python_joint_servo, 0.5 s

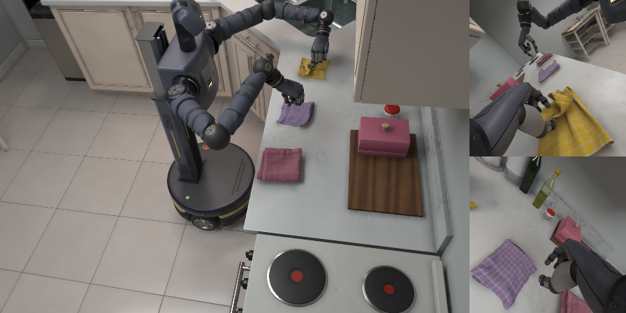R joints 103 47 -77 115 -107 87 -120, 526 -152 1037, 5 1 -100, 99 12 5, 12, tips 15 28 125, 15 66 126, 7 44 74, -10 40 66, -22 39 60. L joints 87 50 -80 72 139 -79 -75, 564 207 943, -3 -32 -95, 7 94 -32, 14, tips 15 -26 124, 15 -68 125, 7 -43 71, -10 -41 63, -22 -40 57. Torso joints 572. Base. Camera 714 -1357 2196, -24 60 -77, 96 24 -11
right.servo_j([1.804, 0.825, -1.343, 2.003, -1.869, 1.522, -2.095])
right.gripper.move(0.012)
right.move_thumb(0.015, 0.028, 0.125)
right.move_index(0.015, 0.066, 0.126)
right.move_middle(0.007, 0.044, 0.074)
right.move_ring(-0.010, 0.040, 0.066)
right.move_little(-0.022, 0.039, 0.060)
left.servo_j([1.513, 0.866, -1.403, 1.258, 2.428, -1.382, -1.300])
left.gripper.move(0.014)
left.move_thumb(0.015, -0.026, 0.124)
left.move_index(0.015, -0.068, 0.125)
left.move_middle(0.007, -0.043, 0.071)
left.move_ring(-0.010, -0.041, 0.063)
left.move_little(-0.022, -0.040, 0.057)
torso.move(0.572)
base.move(0.000, 0.000, 0.000)

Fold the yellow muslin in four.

right.move_thumb(0.015, 0.027, 0.125)
right.move_little(-0.021, 0.039, 0.060)
left.servo_j([1.546, 0.871, -1.408, 1.233, 2.390, -1.434, -1.289])
left.move_thumb(0.015, -0.025, 0.125)
left.move_index(0.015, -0.067, 0.125)
left.move_middle(0.006, -0.043, 0.074)
left.move_ring(-0.010, -0.040, 0.066)
left.move_little(-0.021, -0.039, 0.060)
